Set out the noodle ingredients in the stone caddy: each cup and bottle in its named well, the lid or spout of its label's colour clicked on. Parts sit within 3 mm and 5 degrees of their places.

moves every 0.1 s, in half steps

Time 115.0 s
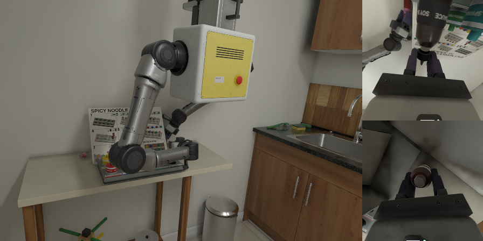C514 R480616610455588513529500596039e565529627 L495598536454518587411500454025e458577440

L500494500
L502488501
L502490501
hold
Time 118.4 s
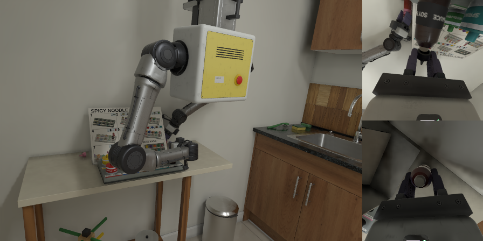C514 R481616610455588513529500596039e565529627 L495598535455518587411500454025e458577439

hold
L500508500
L500514500
L500516500
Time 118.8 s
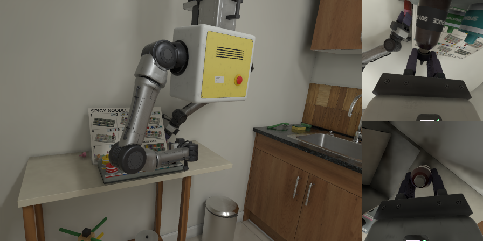C514 R481616610455588513529500596039e565529627 L495599535455518587411500454025e458577439

L500512500500500500517
hold
L500502500
hold
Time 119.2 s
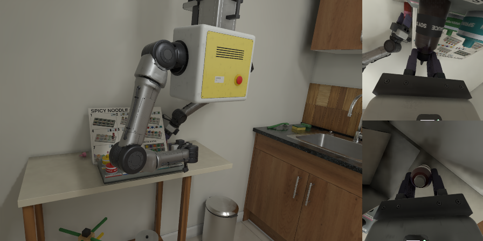C514 R481616610455588513529500596039e565529627 L495601536455518587411500454025e458577439

hold
hold
hold
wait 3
R501496498
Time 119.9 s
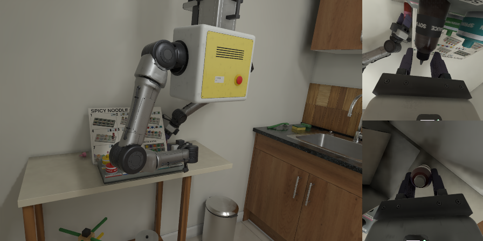C514 R481616610455588513529500596039e565529627 L495601535455518587411500454042e458577439

R516472493500502500500
R531444484500506500500 L500494500
R546430465500514500500 L502466501
R552432442500522500500e548492501 L494438501498498499500
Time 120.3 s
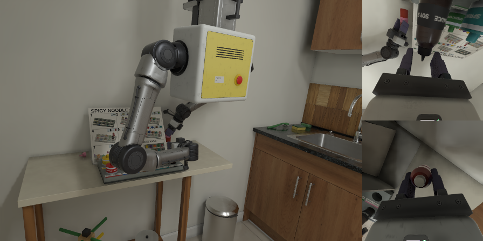C514 R488605605456588516536500593039e572526628 L495596536455518587411501454042e458577439

R553454416500526500500e532516490 L467434493493490496500
R544476402500526500500e510538482 L434450490484480492500
R528494389500526500500e482562472 L403476486477468487500
R510498387500526500500e458574463 L386494482475462483500
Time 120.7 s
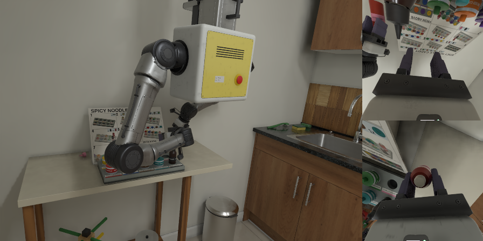C514 R496600585460588525553500585039e575532625 L480588533443532576420500440042e456574435

R489502387500526500500e433580453 L379504481475460480500
R472502389500526500500e415580443 L377506480475460477500
R459504392500526500500e405578433 L379506481477460474500
R456508399500524500500e410574424 L380506480479458472500
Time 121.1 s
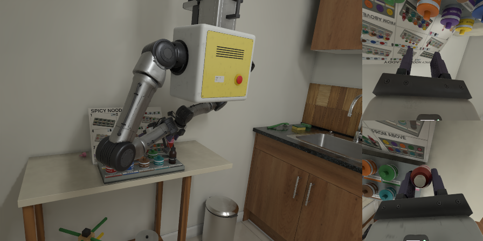C514 R490601562465588531568500574039e559549614 L455589529433554551440501420042e450572433

R465526423500518500500e435560431 L383506479480458471500
R479538450500512500500e463542447 L383506479483460470500
R492530478500506500500 L386504482484460469500
R496512492500502500500 L386504482487460469500
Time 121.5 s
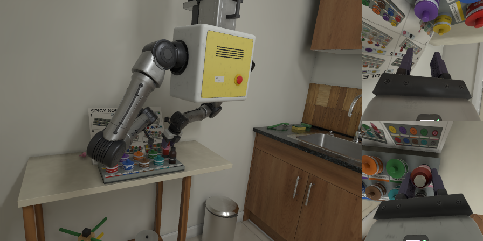C514 R486607553468588534573500568039e550558603 L431590524436573524466500406042e442569435

R499502502 L387504483488460467500
L389504482491460467500
L389504482494460467500
L387504483497460466500
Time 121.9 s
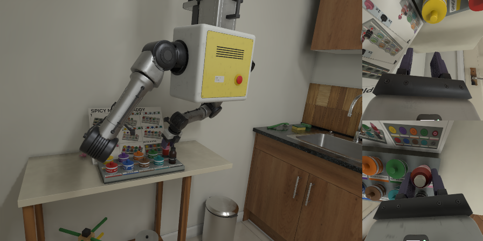C514 R486607553468588534573500568039e550558603 L408591521451587503494500400042e434567438

L389502487499460466500
L391502494502460466500e473500545
L393502508505460465500e471502564
L395502525507460467500e466498583
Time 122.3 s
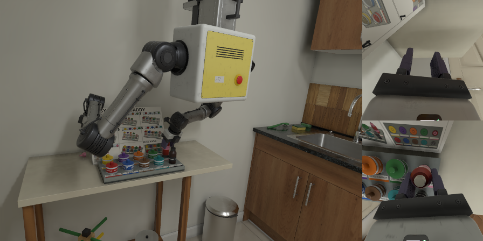C514 R486607553468588534573500568039e550558603 L385592520475597495522500403042e428566447

L404500551508462468500e462494603
L421506572511462468500e466492617
L445530584512460469500e481494619
L469560583516460471500
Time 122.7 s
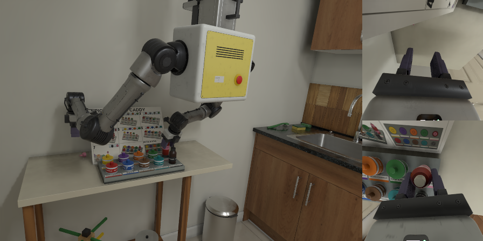C514 R486607553468588534573500568039e550558603 L370595534500600499549500413042e421565470

L496588569517460473500
L515602548517462475500
L523598529513476484500
L521580515
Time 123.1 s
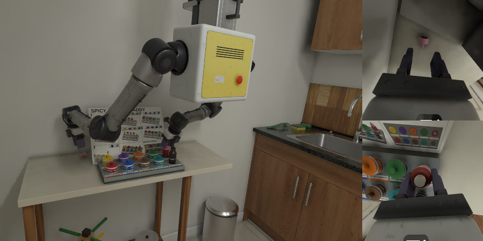C514 R486607553468588534573500568039e550558603 L372614543514598511566499425042e425567482

L513546506
L506516502
hold
L499500502
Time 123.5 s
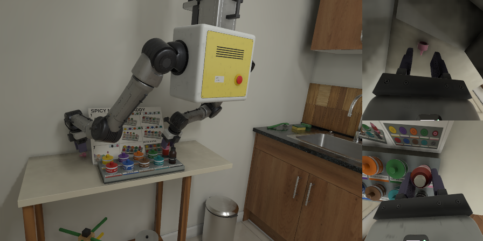C514 R486607553468588534573500568039e550558603 L373618544513598511566500425042e427568483

hold
L500500500
R500500500 L500502500
R500508500 L500516500
R503518500 L499530502500502500500
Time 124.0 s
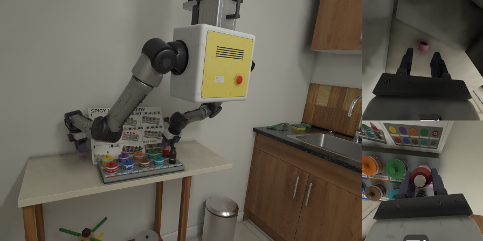C514 R486607553468588534573500568039e550558603 L373619544513599511566500425042e427568483

R503528500 L502540501
R500532500 L500540500
R498526499 L500530500
R500516500 L500516500
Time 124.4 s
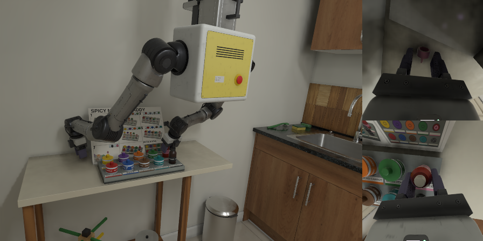C514 R486613553468588534573500568039e551560601 L373627544513598511565500424042e427567485

hold
hold
R500500500 L500500500
R500500500500500500513 L500500500500500500473
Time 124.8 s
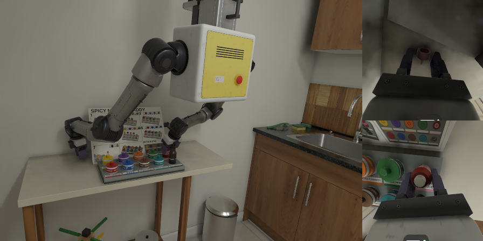C514 R486614553468588534573500568039e551560601 L373628544513599511565500424042e427567485

hold
hold
hold
hold
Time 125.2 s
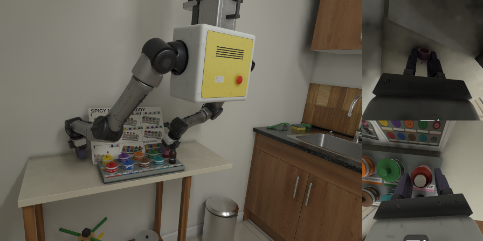C514 R486614553468588534573500568052e551560601 L373628544513599511565500424025e427567485

hold
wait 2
R500474497498500499500e490488510
R502448494495496493477
R503436487487490487500
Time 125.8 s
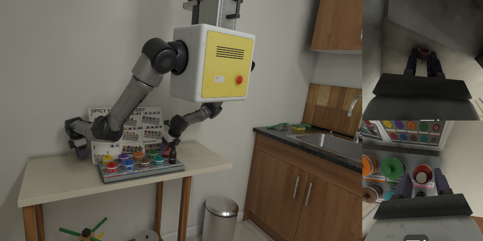C514 R487609552469589533572500569052e550558602 L373628544513599511565500424025e427567485

R509440479481486482500
R515446469478484477500
R520452460477482474500e477486507
R523462449477482474500e473494499
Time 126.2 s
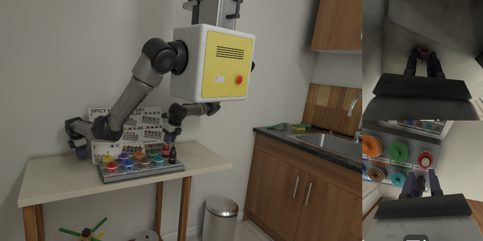C514 R490598547481597516564500577029e547555605 L373628544513599511565500424025e427567485

R525472443479482475500e473502489
R527484442482484475500e477508481
R525492448483486476500
R517496467490490484500
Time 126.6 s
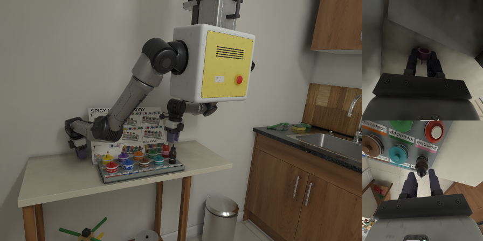C514 R495594535497600502555500584029e542556602 L373628544513599511565500424025e427567485

hold
hold
hold
R499506502
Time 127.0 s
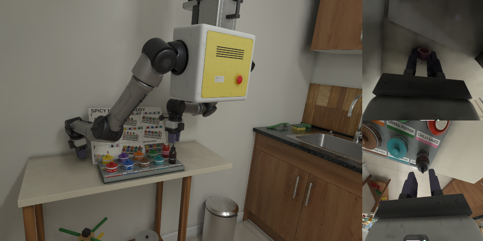C514 R496593534500600500553500585029e541557601 L373628544513599511565500424025e427567485

R499512502499502502500
R499522502
R502526501
R500528500
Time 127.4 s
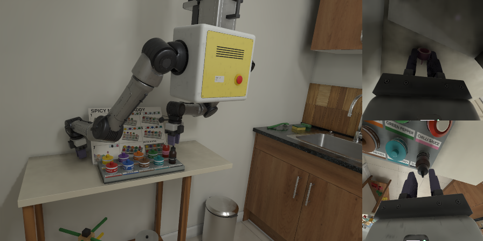C514 R496597534500600500554500584029e543558601 L373628544513599511565500424025e427567485

R500528500
R500520500
R500512500
hold
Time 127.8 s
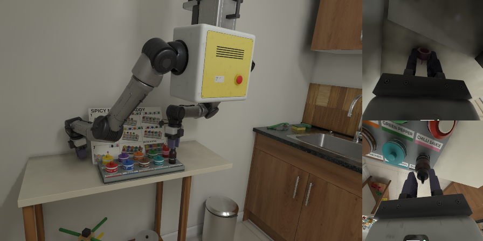C514 R496601534500600500554500584029e544559600 L373628544513599511565500424025e427567485

hold
hold
R500500500500500500478
hold
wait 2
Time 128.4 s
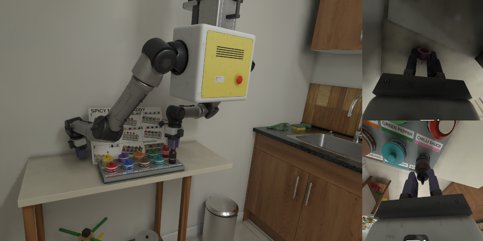C514 R496602534500600500554500584026e545559600 L373628544513599511565500424025e427567485

hold
hold
hold
L500500500
R502504501501500498497
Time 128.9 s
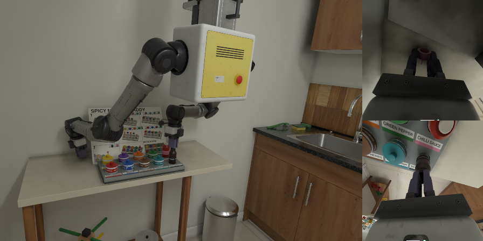C514 R495601534500600500554501584009e544559600 L373628544513599511565500424025e427567485

R502504501501500498497
R500504500500500500497
R500504500500500500497
hold
hold
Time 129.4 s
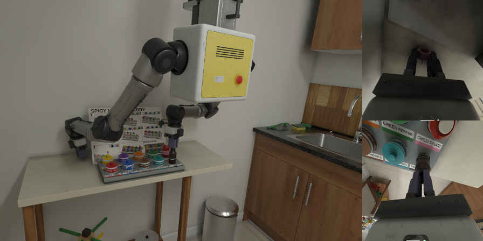C514 R495601534500600500554500584008e544559600 L373628544513599511565500424025e427567485

hold
R502510501
R502516501
R502528501
R503538500
R503538500
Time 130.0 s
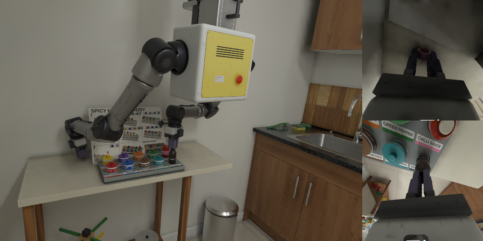C514 R495601534500600500553501585008e544559600 L373628544513598511565500424025e427567485

R503536500
R503522500
R503506500
R503498500
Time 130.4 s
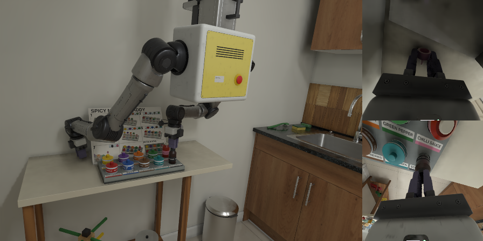C514 R495601534500600500554500584008e544559600 L373628544513598511565500424025e427567485

R503492500e493494505
R500490500
hold
hold
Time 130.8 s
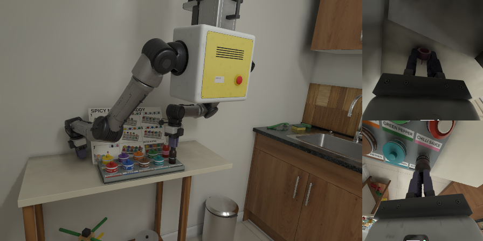C514 R496600534500600500554500584008e543558600 L373628544513599511565500424025e427568485

hold
R500504500 L491468495
R500510500500500500520 L482434490500502500500
L473410483496514507500e482490480
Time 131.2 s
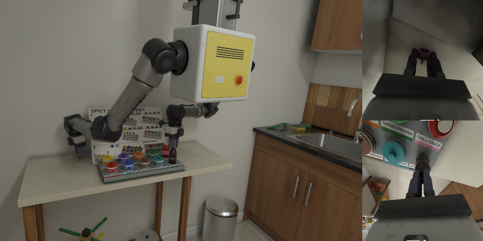C514 R496601534500600500554500584008e544559600 L372621543513599511565500424025e425567483

R500504500 L476406475491530514500
L490412458488544521500
L508428439484554526500
L531456424486560530500
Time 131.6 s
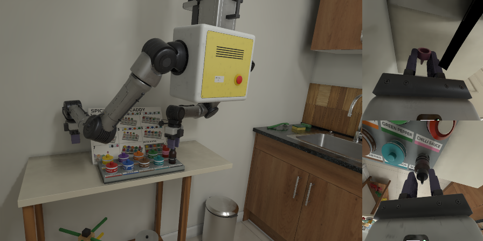C514 R496601534500600500554500584028e544559600 L369603535500600501541501409025e422565472

R502496501 L550482422490560531500
R508472512500504500500 L570496436495560532500
R516450528500508500500 L582500456496560533500e533500393
R533450558500516500500 L591500486500560531500
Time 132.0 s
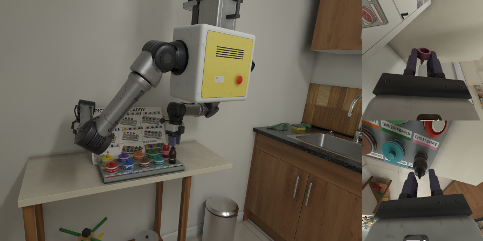C514 R497596536500600500556500583028e545557602 L382600522477597501500501400025e426566448

R547464585500524500500 L596500506503560531500
R557484598500528500500 L596500521508558532500
R557494601500530500500e611458554 L596500531512558530500e523498456
R559500602501530498500e613452545 L595498536516560528500e523498462
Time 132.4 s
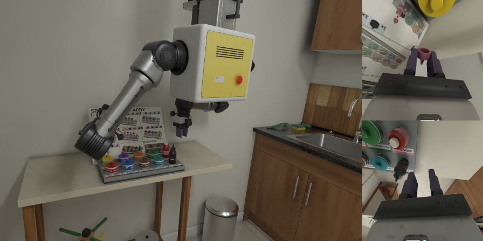C514 R507591555500600499570501571028e565550614 L402600526459589519458500409025e431565436

R557500601501530498500e613448535 L595498539520560526500e522496466
R557502598500530500500e613446525 L596496540521560525500e518494468
R557502598500528500500 L599496540522558523500e516496471
R550500587500524500500 L599496540526558521500e513494475
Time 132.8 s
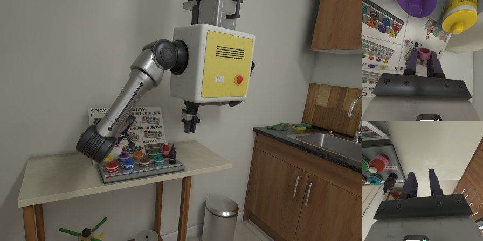C514 R519592576500600499584500555028e588539620 L422599534458577548424500434025e435564430

R537500569502520501500 L601496538529560518500e511494478
R521500538502512501500 L601496538530560514500e505494484
L602496537531560510500e499496492
L603496538532560508500
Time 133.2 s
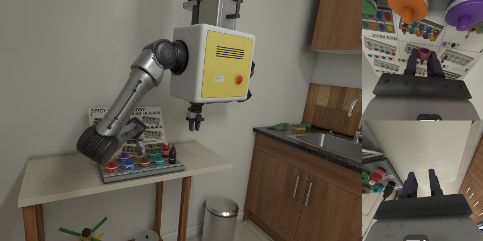C514 R524591585500600500588500547028e597533621 L440598541474562574406500466025e437563427

L605494536533560504500
L605494536533560501500
L604494533533560498500
L606496532533560494500
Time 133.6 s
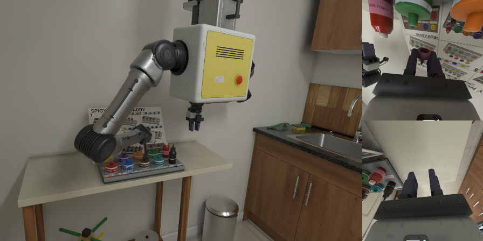C514 R524591585499600500588500547028e597533621 L465597550512539591401500514025e433563431

L604496531532558490500
L592496526527554489500
L575496522522546489500
L543498514511528493500
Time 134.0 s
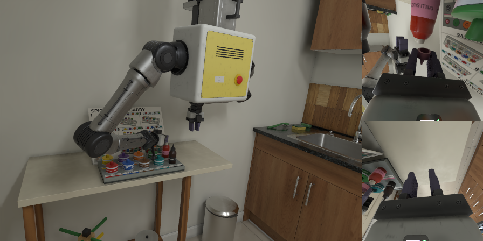C514 R524591585500600500588500547028e597533621 L485596555548519586413499549025e426565445

L515500507503510497500
hold
hold
hold
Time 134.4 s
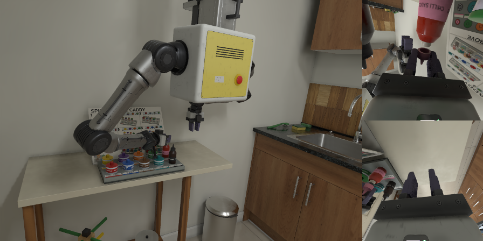C514 R524591585500600500588500547028e597533621 L487596555552517583415500553025e425565448

hold
L497500503
hold
hold
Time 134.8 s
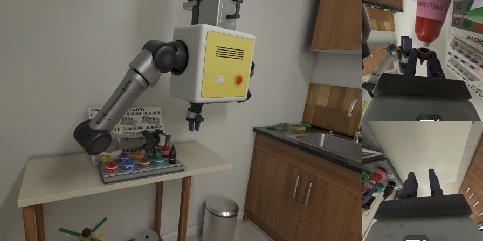C514 R524591585500600500588500547028e597533621 L486596556552517584415500553025e425565448

hold
L501506498
L503510497
L503512497
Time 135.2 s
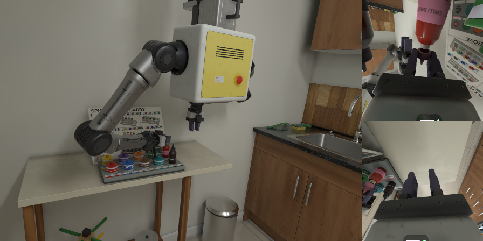C514 R524591585500600500588500547028e597533621 L487597555552517584415500553025e426565448

L501510498
L500510500
L500510503
L502508501
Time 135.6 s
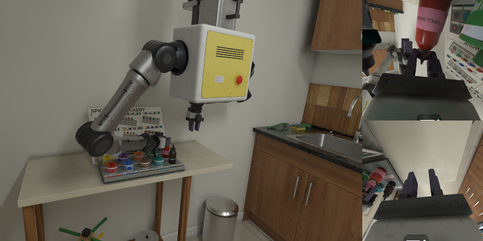C514 R524591585500600500588500547028e597533621 L487599556552517584415500553025e427566448

hold
hold
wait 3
L500500497
hold
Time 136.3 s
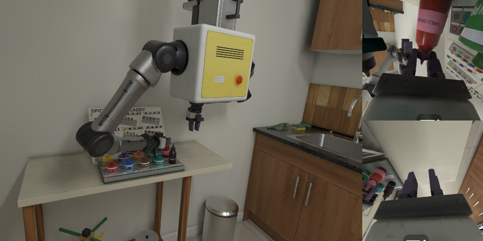C514 R524591585499600500588500547028e597533621 L487599555552517584415500553025e427566448

hold
hold
L500504500
L500508500500500500517
hold
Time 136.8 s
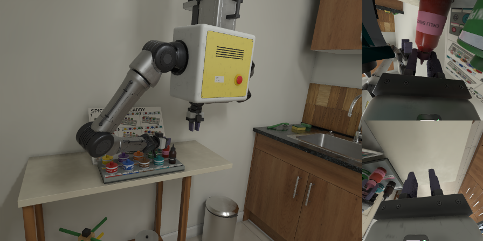C514 R524591585499600500588500547028e597533621 L487600555552517584415500553025e427566448

hold
hold
hold
hold
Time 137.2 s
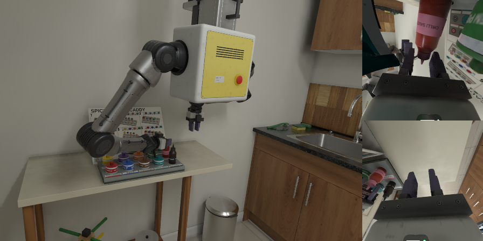C514 R524591585500600500588500547028e597533621 L487601555552517584415500553041e428566448

hold
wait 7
R495500496 L500496500
R475500480 L498472496
R449502461 L492444491500500500528
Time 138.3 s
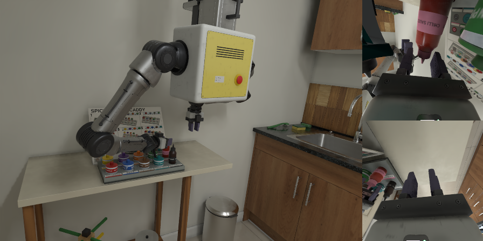C514 R523591584500600500588500547028e595535620 L487599555552517584415500553042e427566447

R426502442 L478426477
R415500433498500499500 L462422461
R412500428e380548480 L449438443
R410500427e378542473 L438456431
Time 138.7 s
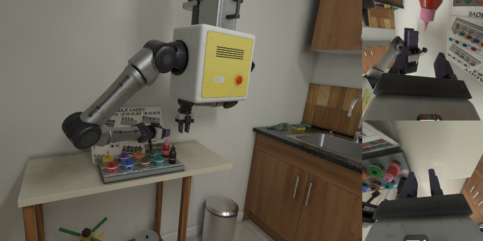C514 R509592573500600499588500547028e574545617 L482585549552517584415500553060e417555440

R412500428e381536465 L434478423
R415502431e389532459 L431492420
R429508442500500500500 L431500420e494428422
R449514455 L431502420e493426432
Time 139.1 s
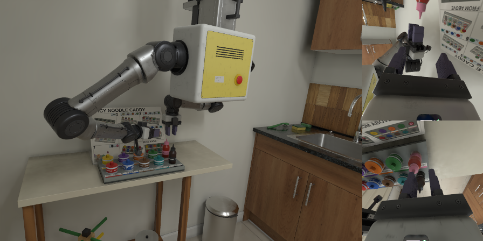C514 R489592557500600500588500547028e552552610 L466581531552517583415500553070e414541423

R473512476 L431502423e492424440
L433502424e491426451
R499500502 L442500435
L455500451
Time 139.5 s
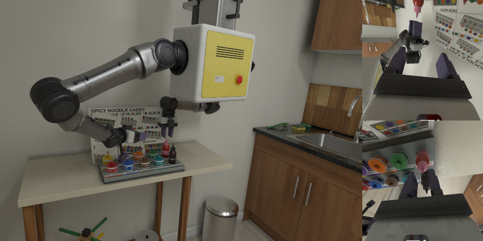C514 R486594553500600500588500547028e548553607 L454581517552517583415500553070e412525413

L474500471
hold
hold
hold
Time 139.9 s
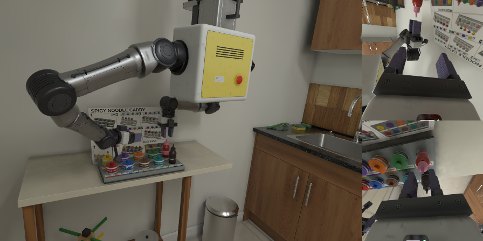C514 R486594554500600500588500547028e548553607 L449581512552517584415500553070e411521412

R500504503
R500510503
R500518503503500500500
R500524500
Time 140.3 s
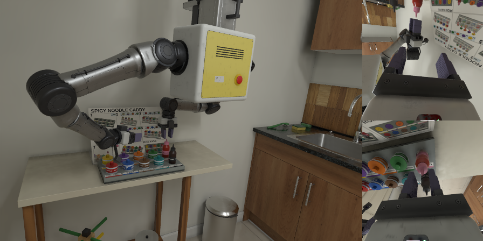C514 R486596554500600500588500547028e548554607 L450581512552517584415500553070e411522412

R500528500500500500500
R500526500
R502520501
R501512498
